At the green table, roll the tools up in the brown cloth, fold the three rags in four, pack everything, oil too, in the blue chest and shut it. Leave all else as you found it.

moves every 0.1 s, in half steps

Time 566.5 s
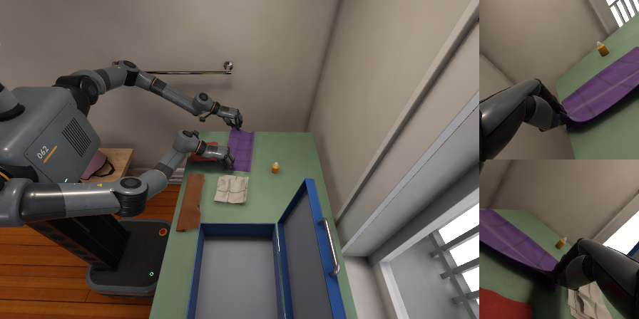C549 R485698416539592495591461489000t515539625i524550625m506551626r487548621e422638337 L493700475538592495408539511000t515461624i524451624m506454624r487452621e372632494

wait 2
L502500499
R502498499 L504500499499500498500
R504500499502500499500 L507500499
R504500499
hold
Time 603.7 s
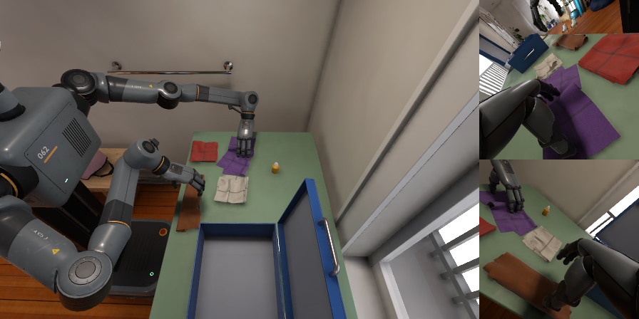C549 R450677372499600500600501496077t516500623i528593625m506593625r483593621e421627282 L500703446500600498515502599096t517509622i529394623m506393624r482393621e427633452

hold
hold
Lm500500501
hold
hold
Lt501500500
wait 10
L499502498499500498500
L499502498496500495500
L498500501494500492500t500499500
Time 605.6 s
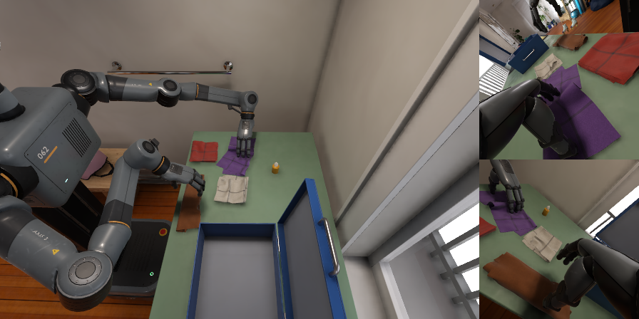C549 R450677372499600500600501496077t516500623i528593625m506593625r483593621e421627282 L500703446502600497516503599096t518509621i529394623m506393625r482393621e426632455

L498500501492500491500
L498500501490500491500
L498500501490498491500t499499501
L498500501490498491500
L498502501490500491500
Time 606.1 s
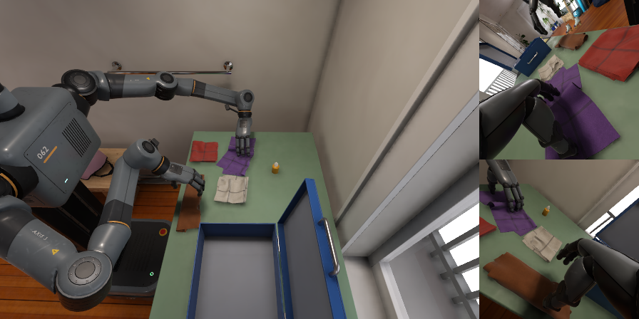C549 R450677372499600500600501496077t516500623i528593625m506593625r483593621e421627282 L500703446511599490515508599096t518509622i529394623m506393625r482393621e421630464

L498502501491500492500t499499500
L498504501494500492500
hold
Lt500498501
hold
hold
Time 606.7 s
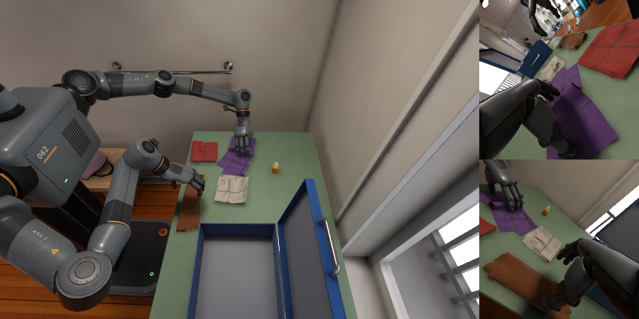C549 R449677372499600500600501496077t516500623i528593625m506593625r483593621e421627282 L499702446516598487515511598096t517509622i529394623m506393625r482393621e419630468

Lt500499500
Rt502501500i500501500
Rt522509501i501511498m500506500r500502500
Rt548537493i503529489m500523498r499512498
Rt554563476i504538481m500538492r498525495
Rt530578459i504534477m500544483r496540483 Lt501499500
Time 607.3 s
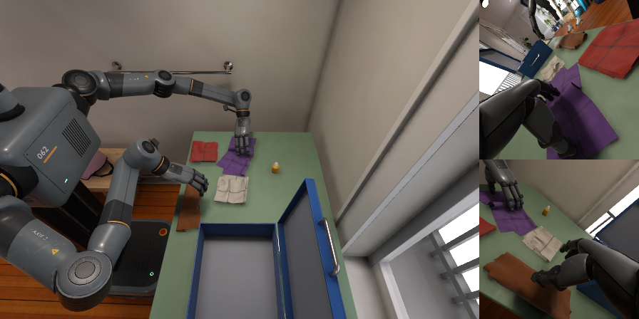C549 R449677372499600500600501496069t566533617i531621615m506617623r482607620e421627282 L499702446516598487515511598096t517509622i529394623m506393625r482393621e419630468

Rt492570457i502518485m500533481r496535479
Rt480543473i501508493m500517488r498518487
Rt486516491i500503497m500505496r499509492 Lt501499501
Rt496497504i498487512m500487509r500501500
Rt496483511i495455528m500445520r503473516
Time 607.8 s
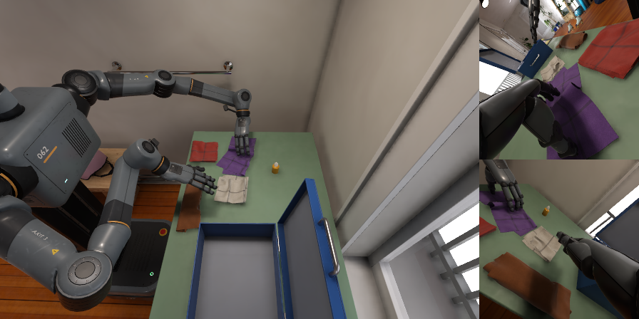C549 R449677372499600500600501496024t562600577i532636604m506646609r478642600e421627282 L500702446516598487515511598096t517509622i529394623m506393625r482393621e419630467

Rt487470513i492427524m500408495r507422512 Lt501499500
Rt475460506i493430509m500416462r508406473
Rt470461497m500454453r505436451
Rt478474494r501477461
Rt488486495i500496499
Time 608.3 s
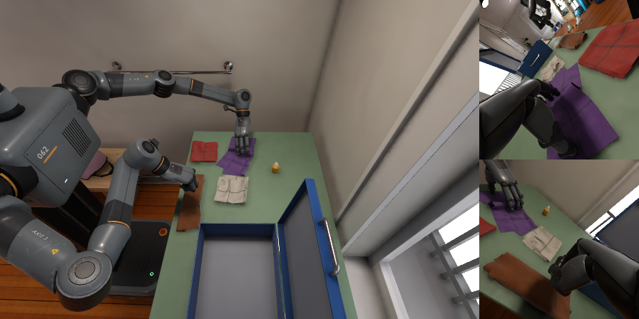C549 R449677372499600500600501496000t535551587i523543622m506544578r487541573e421627282 L500702446516598487515511598096t518509622i529394623m506393625r482393621e419630467

Rt492494495i501506502m500500497r500499494
Rt492495496m500500498
Rt493495496 L500504500
R504500505t493495496i501513505r500500499
R506500511499500498500t494495495
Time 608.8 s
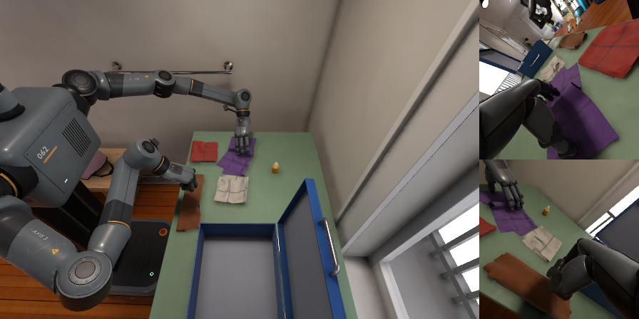C549 R450677372499600500600501496000t535547586i523536619m506544575r487540567e421627282 L500702446516598487515511598096t518509622i529394623m506393625r482393621e419630467

R509502521500500497500t494495496i501515506 Lt500499500
R513502528501502494500t495495496
R518502537499502493500t495494496i501516507
R520504543499502493500t495493496i501517507 L499502498t500498501
R523508546499502493500t496493496
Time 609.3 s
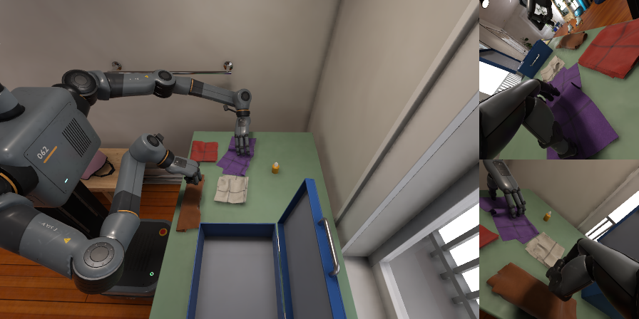C549 R454677380504600500600496495000t535546585i522534618m506544575r487540567e425629291 L500702446516598487515511598096t517509622i529394623m506393625r482393621e419630468

R524510548499502493500t496493495 L500504500
R522510549501502492500t496494496e515498553 Lt500499500
R522512549501502492500e512500552 L500502500
R524512548499504493500t496494496e508504550
R524512545499502493500t494495496 Lt501499500
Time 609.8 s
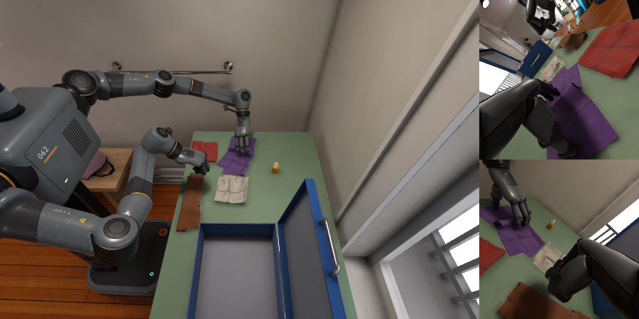C549 R460680393511599499599489492000t536544585i522535618m506544575r487540567e428630305 L500702446516598486515511598096t517509622i529394623m506393625r482393621e419630468

R524514545501502494500
R523516546501502494500t497497497
R527516551502502493500t499499498i500502500
R528518552501502492500t498500498
R527522551499504493500i500499500e495502559
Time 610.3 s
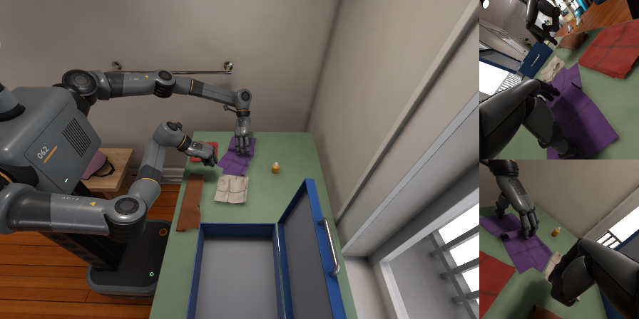C549 R467684406517599498598483490000t530541581i524548624m506544575r487540567e428632319 L500702446516598486515511598096t518509622i529394623m506393625r482393621e419630467

R525526549501504494500t498501499e493502558
R526528544501502494500t498501499
R521530537t498502499 L499502498498500501500
R513532525t498502499i500499500
R507536515502500499500t497502499
